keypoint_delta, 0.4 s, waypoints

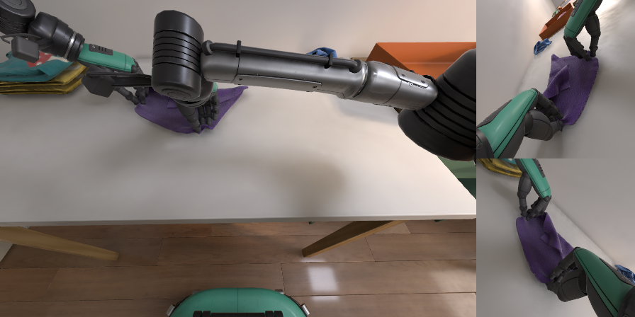R -96 270 303, 0 100 6, -17 -6 98, 2, tips 15 35 125, 21 52 126, 3 53 126, -13 47 122, -28 49 110. L -268 270 401, 6 100 3, -91 6 -41, 0, tips 15 -39 124, 22 -54 126, 5 -53 126, -13 -47 122, -28 -49 109. Base. Head 0 32. Camera 1087, 0 80 60, 100 0 0

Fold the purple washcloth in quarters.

R499492501501500502503500494t505538482i498477489m502488494r500500500l500501500 L498494501500500498500500498t505465482i497522490m500512494r500500500l501500500 B499499500 E502500
